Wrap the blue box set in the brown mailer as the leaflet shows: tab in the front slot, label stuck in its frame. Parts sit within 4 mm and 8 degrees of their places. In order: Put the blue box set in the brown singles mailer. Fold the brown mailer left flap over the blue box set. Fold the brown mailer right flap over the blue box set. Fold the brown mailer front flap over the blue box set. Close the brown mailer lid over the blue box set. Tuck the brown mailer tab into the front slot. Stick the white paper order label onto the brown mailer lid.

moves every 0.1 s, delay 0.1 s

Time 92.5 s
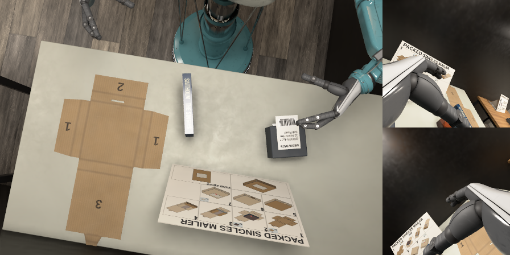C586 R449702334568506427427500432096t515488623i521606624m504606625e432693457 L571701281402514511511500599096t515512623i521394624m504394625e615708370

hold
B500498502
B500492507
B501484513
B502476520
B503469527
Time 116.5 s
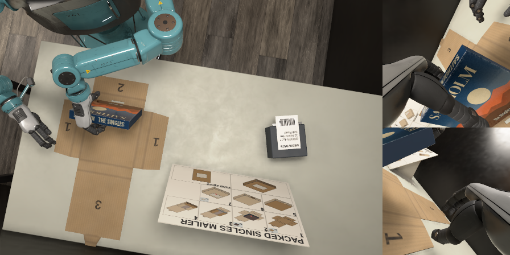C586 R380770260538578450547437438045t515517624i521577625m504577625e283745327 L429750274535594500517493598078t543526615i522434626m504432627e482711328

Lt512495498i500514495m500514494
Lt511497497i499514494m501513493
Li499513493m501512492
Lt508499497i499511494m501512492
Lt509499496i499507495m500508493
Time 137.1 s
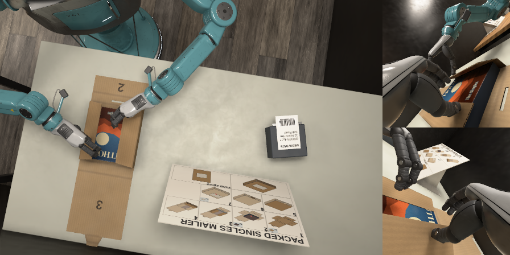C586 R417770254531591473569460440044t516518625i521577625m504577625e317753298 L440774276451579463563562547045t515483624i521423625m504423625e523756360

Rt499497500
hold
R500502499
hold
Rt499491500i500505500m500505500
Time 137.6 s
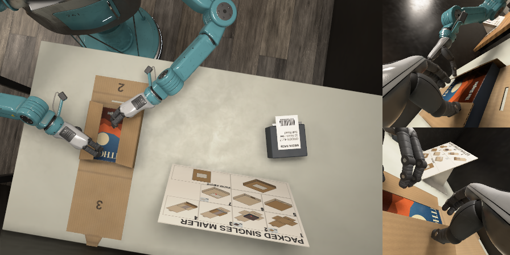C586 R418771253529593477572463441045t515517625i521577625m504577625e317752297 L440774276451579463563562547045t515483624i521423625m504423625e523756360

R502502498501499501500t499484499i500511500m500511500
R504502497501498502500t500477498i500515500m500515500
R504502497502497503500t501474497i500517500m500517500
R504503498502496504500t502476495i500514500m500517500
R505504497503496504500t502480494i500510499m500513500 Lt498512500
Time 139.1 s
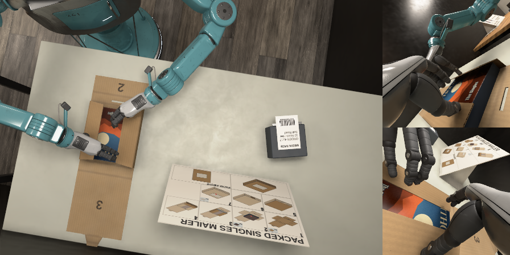C586 R423775252512599493587486453096t518484621i521606624m504606625e329745291 L440774276451579463563562547045t515483625i521423625m504423625e522756360

R506506498502496504500t498513504
R506506498502495504500t498512503
R506506499502496503500t498510502 Lt499512500
R505506499502497503500t499507501
R504506499502497503500t499504500
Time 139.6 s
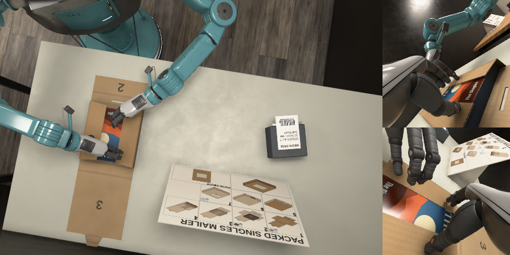C586 R426778252504600498592496460095t515496625i521606624m504606625e337744290 L440774276451579463563562547045t515483624i521423625m504423625e522756360

R504505498501497502500t500501500
Rt500500499 L498501500500501500500
R501503499500500501500t500500499 L494494500500502500500
Rt500500499m500501500 L484491501500505500500
L472494502500509500500t501506500
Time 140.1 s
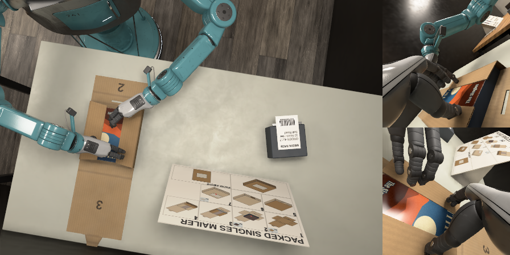C586 R427778252501600499593499462096t515494623i521606624m504606625e339743289 L437772276450579465565561545054t514492625i521423625m504423625e521756358

Rt500499500 L466498502500511500500t501495500
L468503501500511500500t501491500
R500503500500500500500 L476506501500508501500t501491500
L486509501
Rt501500500m500502501 L493508501
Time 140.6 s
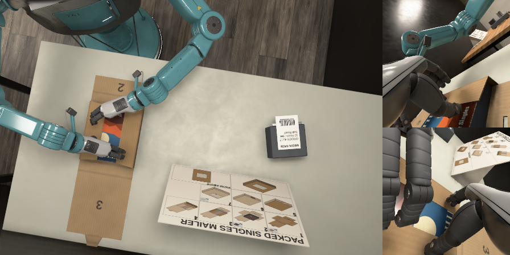C586 R427778252502600499593498463096t515493623i521606624m504606625e339743289 L423773277444579473571562535047t515485625i521423625m504423625e513759351

L494504501
L494502501
L493502501e500496496
Rm499500500 L493501501e500495496
L494501501e498497497
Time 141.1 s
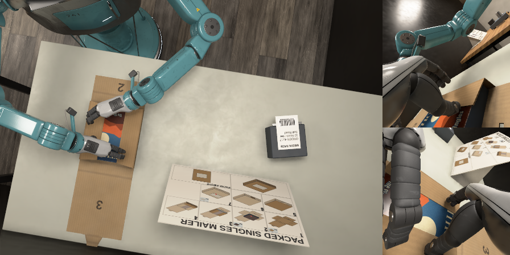C586 R427778252502600499593498463096t515492623i521606624m504607626e339744289 L420774278445579473571562535044t514483624i521423625m504423625e512759349

R499503499t501500500 L493501501500500500500e497500497
Rm500500499 L492502501
L494502500
Rt501501500 L496502500t503500500
Rm499499500 L500502500
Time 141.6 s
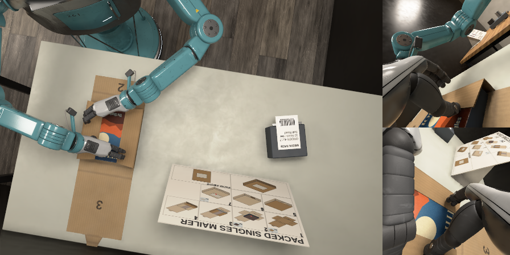C586 R427779252502600499593498463096t516491623i521606624m504608625e339744289 L417774278445579473571561535046t514484624i521423625m504423625e512758348

L506501499
L512499499500498500500t503500500
Rt500501500m500498501 L516494502500493500500
L519489508501488500500t500501500
L523488515502485501500t499500500
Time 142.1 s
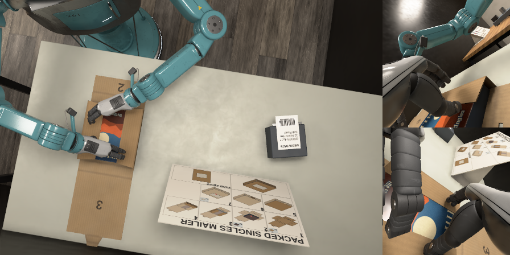C586 R427778252502600499593498463096t517492623i521606624m504607625e339744289 L422773279447579469569561539045t517483624i521423625m504423625e515757350

Rt499500500 L527491524505486503500
L531498533510488506500t499500500
L533504538513490508500e526499548
Rm500498501 L533507541514491508500
L530507537513492507500
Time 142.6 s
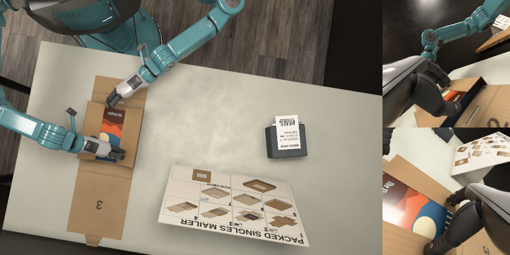C586 R427778252502600499593498463096t516492623i521606624m504607625e339744289 L438771295447579469552559562045t516483624i521423625m504423625e529752369

L525506530511494506500
Rt499501500 L516504520507496504500
L507503509
hold
Rt498500500
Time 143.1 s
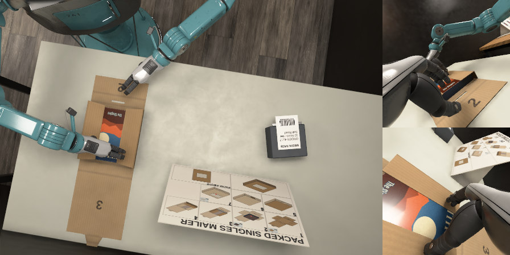C586 R427778252502600499593498463096t516492623i521606624m504607626e339744289 L447773307444579475542554573045t515483624i521423625m504423625e535748387

hold
Rm500498500
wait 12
Rt499500500
hold
hold
Rt500501500
hold
hold
hold
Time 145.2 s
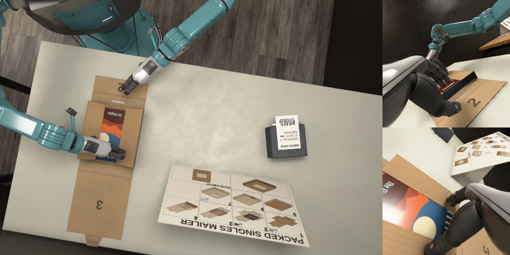C586 R427778252502600499593498463096t516492623i521606624m504607625e339744289 L447773306444579475542553573045t515483624i521423625m504423625e535748387

hold
hold
Rm500497501
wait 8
Rm500498501
hold
hold
hold
Rm500498500
hold
hold
hold
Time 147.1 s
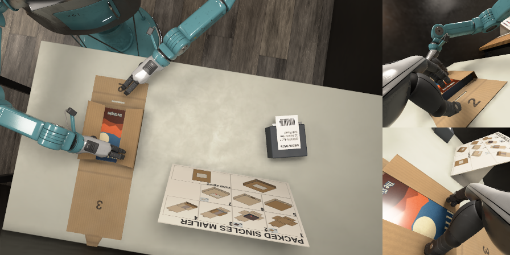C586 R427778252502600499593498463096t516493623i521606624m504606625e339744289 L447773306444579475542553573045t515483624i521423625m504423625e535748387

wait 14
Lt505507500m500495500
Rt501500500 Lt510517501m500486501
Lt509516501m500485501
Lt509516499m500485500
Lt509517497m500488499
Lt509516495
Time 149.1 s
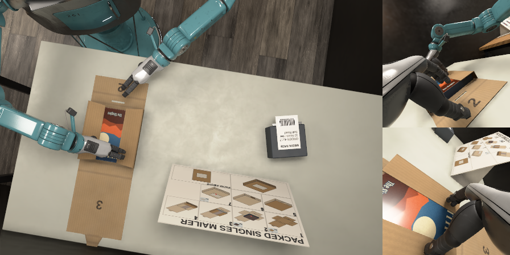C586 R427778252502600499593498463096t516493623i521606624m504606625e339744289 L447773306444579475542553573074t527503625i521423625m504405626e535748387

Lt510514495
Lt510510495
Lt509506496
Lt512502496
Lt512500496
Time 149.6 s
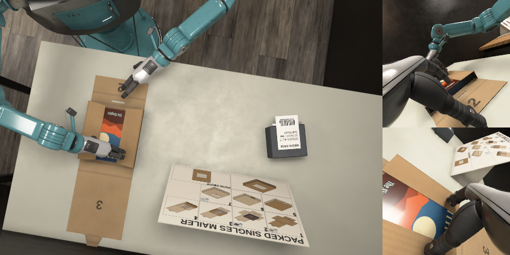C586 R427778252502600499593498463096t516493623i521606624m504606625e339744289 L447773306444579475542553573095t543521617i521423625m504399625e535748387

Rt500499500 Lt511500496
Lt508500497
Lt506500498
Lt505500498
Lt507500497
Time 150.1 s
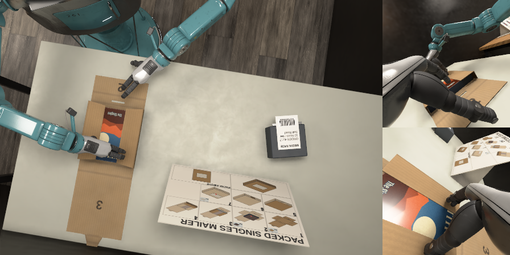C586 R427778252502600499593498463096t516492623i521606624m504606625e339744289 L447773306444579475542553573095t558521612i521423625m504399625e535748387

Lt508499497
Lt508499497
Lt509498495
Lt511498494
hold
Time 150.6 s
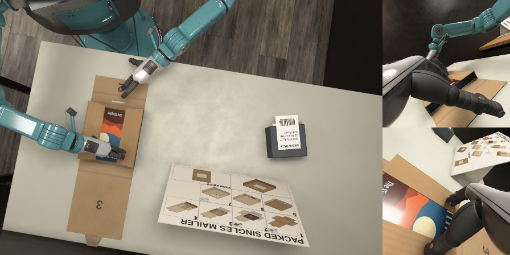C586 R427778252502600499593498463096t516492623i521606624m504606625e339744289 L447773306444579475542553573094t571520606i521423625m504399625e535748387

hold
Rt499500500 Lt507499496
Lt508498495
Lt509498494
Lt510497493
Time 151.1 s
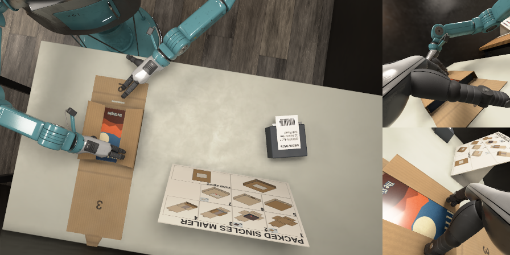C586 R427778252502600499593498463096t516492623i521606624m504606625e339744289 L447773306444579475542553573091t584517599i521423625m504399625e535748387

Lt510497492
Lt510496491
Lt509496491
Lt508497491
Lt506497493
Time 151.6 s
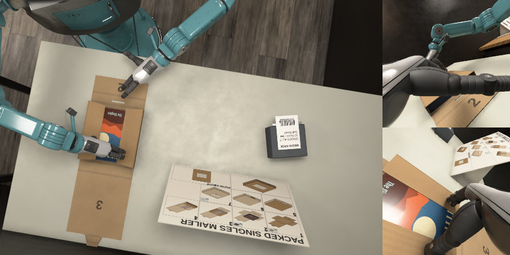C586 R427778252502600499593498463096t516492623i521606624m504606625e339744289 L447773306444579475542553573086t597512587i521423625m504399625e535748387

Lt505497494
Lt505497494
Lt505497494
Lt505497494
Lt505497492
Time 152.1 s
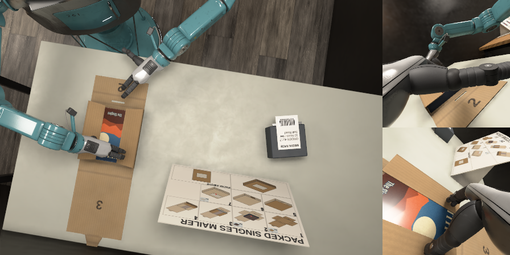C586 R427778252502600499593498463096t516492623i521606624m504606625e339744289 L447773306444579475542553573081t608507575i521423625m504399625e535748387

Lt506496491
Lt505496491
Lt504496492
Lt504496490
Lt504496492
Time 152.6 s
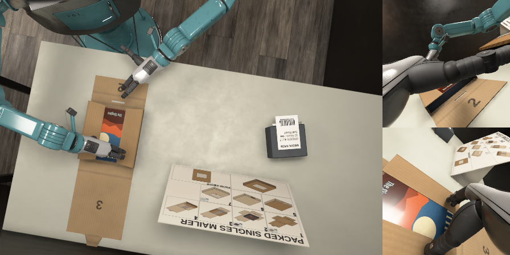C586 R427778252502600499593498463096t516492623i521606624m504606625e339744289 L447773306444579475542553573075t615501562i521423625m504399625e535748387

hold
Lt502497495
Lt502498495
hold
hold
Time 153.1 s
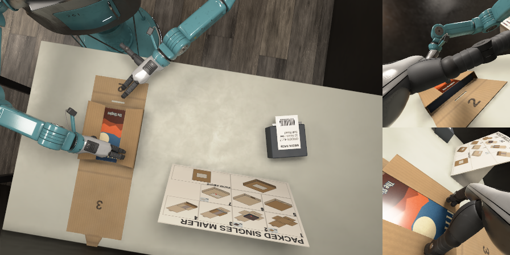C586 R427778252502600499593498463096t516492623i521606624m504606625e339744289 L447773306444579475542553573070t620496553i521423625m504399625e535748387

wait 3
Rt500500499
hold
Rm500499501
hold
Rt500500501
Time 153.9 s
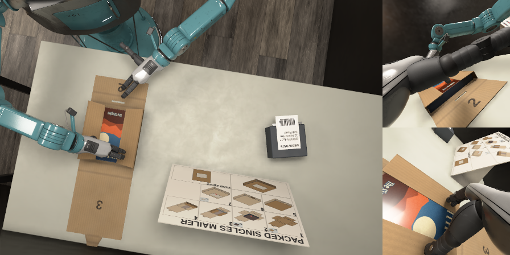C586 R427778252502600499593498463096t516492622i521606624m504606625e339744289 L447773306444579475542553573070t620496551i521423625m504399625e535748387

hold
Rm500499500
hold
hold
L497507499499501498500
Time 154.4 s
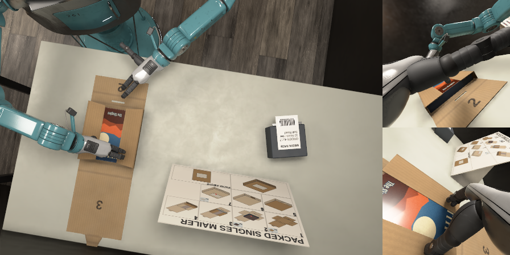C586 R427778252502600499593498463096t516492623i521606624m504606625e339744289 L447773306444579475542553573070t620496551i521423625m504399625e535748387

L491518498498503495500
L487527496497504493500
L485532495495505492500
Rm500498500 L488530497496505493500
L493522499498503496500
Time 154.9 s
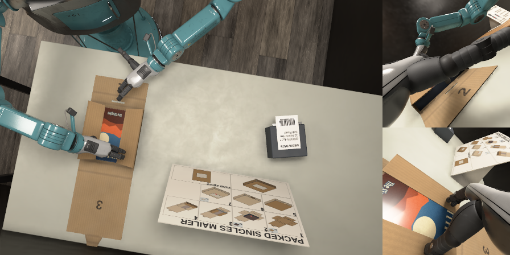C586 R427778252502600499593498463096t516492623i521606624m504606625e339744289 L441786305451583474553552567070t620496551i521423625m504399625e532755381

L498515499
L500512500
L500508500
hold
R499503502 L500504502
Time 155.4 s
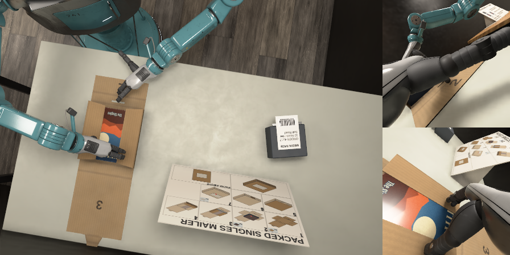C586 R427778252502600499593498463096t516492623i521606624m504606625e339744289 L441791305452583473554553565070t620496551i521422625m504399625e531757381

R500503506 L501504506
R501503510 L501503510501500499500
R501503511t502500500 L501502511
R501503511 L502502511
R501503511m501499501 L502502511
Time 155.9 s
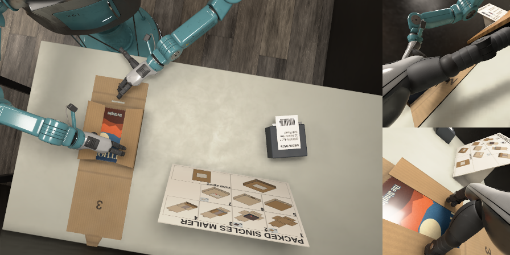C586 R427778255502600499593498462096t515492623i521606624m504606625e338744290 L441791308452583473554552565072t620496551i521419626m504399625e531758383

R501503511 L502502511
R502503511 L502502511
R501503509 L502502509
hold
hold
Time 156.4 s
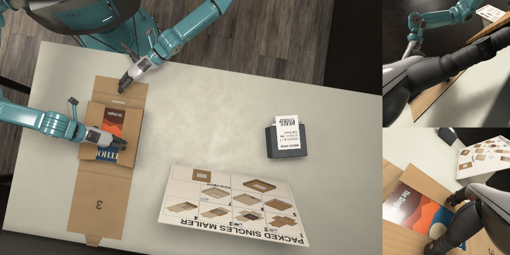C586 R428778260502600499593498462096t516492623i521606624m504607625e337744290 L442791313452583473554552565072t620496551i521418626m504399625e533757388

Rm502498500
hold
hold
hold
hold
Rt502500500
Rm500498501
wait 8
Rt501500500
Rt500501500
hold
hold
hold
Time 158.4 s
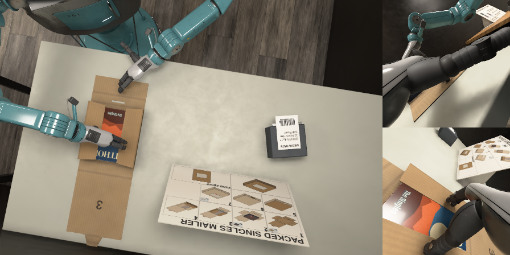C586 R428778260502600499593498462096t517492622i521606624m504606625e337744290 L442791313452584473555552565072t620496551i521418626m504399625e533757388

hold
Rm500498500
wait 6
Rm500498501
Rt499500500 L500497500t486510527i500500499m500505500
L500488499t462515553i500500499m500511500
L498479493500499500500t433511561i500499500m500512500
L493477484499498500500t412495545m500512500
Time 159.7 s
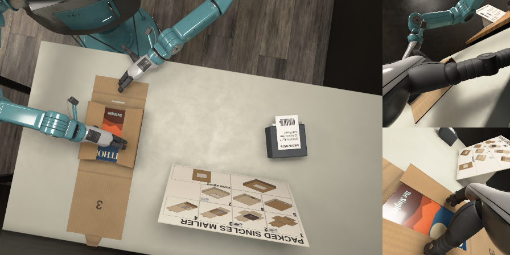C586 R428778260502600499593498463096t516492622i521606624m504606625e337744290 L442789313452584474555552566079t605506579i521419625m504404625e533756388

Rm501498501 L489480476497498500500t431490523m500505500
L488487468495497500500m500505500
R500503499 L487490464495496501500t476493501m500503500
L485487465495496501500t492493500e484512470
Rt501500500 L486485466494496501500t493487502i500504500
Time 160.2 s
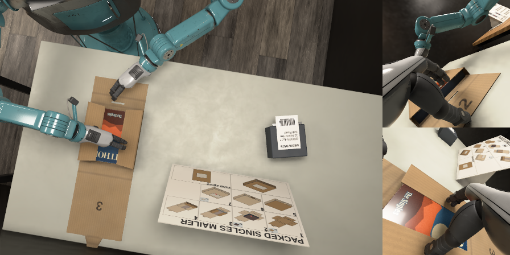C586 R428778260502600499593498462096t515492622i521606624m504606626e337744290 L436779300453583470551554567077t525510623i521418625m504417625e527760373

Rm501499500 L487487466493497501500t489472503i500511499m500503499
L490492469493498501500t485456504i499516498m500507499
Rm500501500 Lt481450505i499515497m500507498
Rm500502500 L497504483t482455502i500508498m500505499
Rm499502500 Lt494504499i501484502m500495501
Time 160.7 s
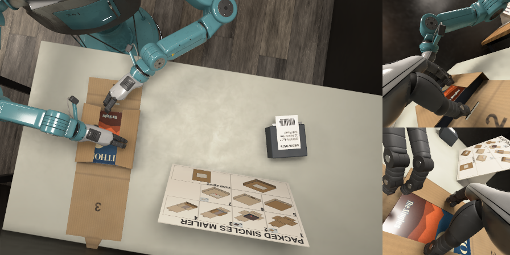C586 R428778260502600499593498463096t517492622i521606624m506604626e337744290 L431774288454581464548557567034t520478625i520436623m504424624e522762364

Rm498502500
L500500500
L500500500
Lt499502500
Rm498502499
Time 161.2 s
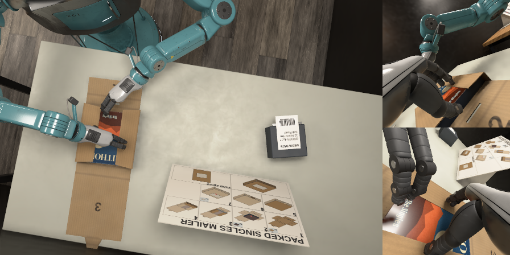C586 R428778260502600499593498463096t516492622i521606624m505605626e337744290 L431773288453580462548559565055t516488625i521418625m504418625e522763365

hold
hold
hold
hold
Rm500501501
hold
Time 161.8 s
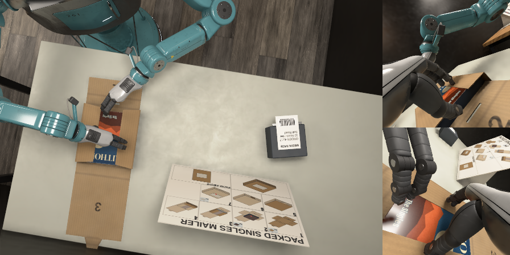C586 R428779260502600499593498463096t516492622i521606624m504607625e337744290 L431773288453580462548559565056t515489625i521418625m504418625e522763365

hold
hold
hold
hold
hold
Rm500499500
hold
hold
hold
hold
hold
hold
hold
hold
hold
Rm500498501
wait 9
Rm500498500
hold
hold
hold
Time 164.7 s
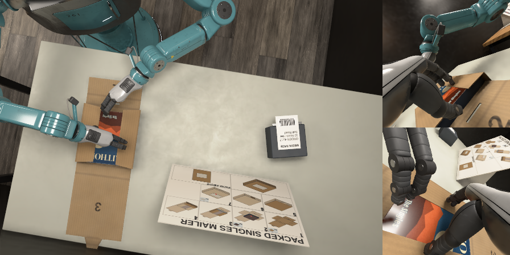C586 R428779260502600499593498463096t516492622i521606624m504607625e337744290 L431773288453580462548559565056t515489625i521418625m504418625e522763365

hold
hold
Rm500497501
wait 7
Rm501497501
hold
hold
hold
R497502500 L495507496500498500500
R495502501 L489514493500497500500
R494502501t499500500m500497500 L488517493
R495502501 L491515495500498500500
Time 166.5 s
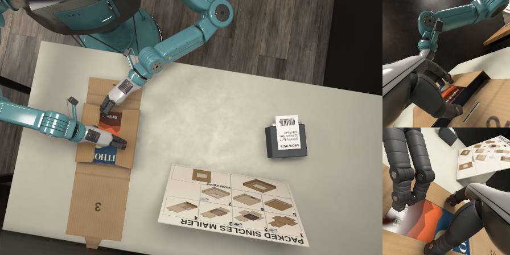C586 R427778260502600499593498463096t516493622i521606624m505607626e336744290 L429776287454580461546559566056t515489625i521418625m504418625e520766364

R496502500 L496512497
R498502500 L499510499
Rm499499501 L501507502
L501506504
L502505506t500504500
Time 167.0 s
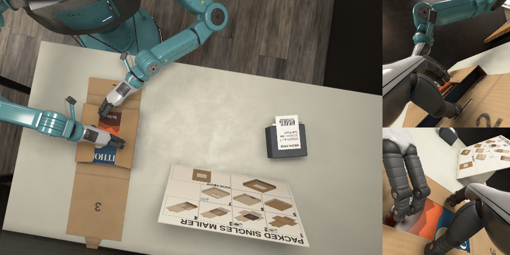C586 R426778261502600499593498463096t516493622i521606624m504605625e335745290 L427781286455580460545559567051t515484624i521418625m504418625e517771365

L503504508t501507500
Rm499500500 L504503509t501509500
L504503509t501511500
Rt501500500 L504503509t501512500
Rm499501500 L504503509t500513500
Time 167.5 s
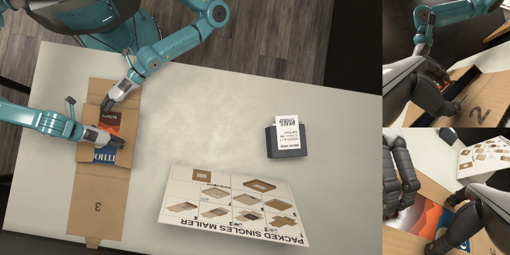C586 R426778261502600499593498463096t516493622i521606624m504605626e335745290 L428782290455580460545559567049t515482624i521418625m504418625e518771368

L504503509t500514500
L504503509t500514501
L504504509t500515501
L504504509
Rm500501500 L504505509t499516500
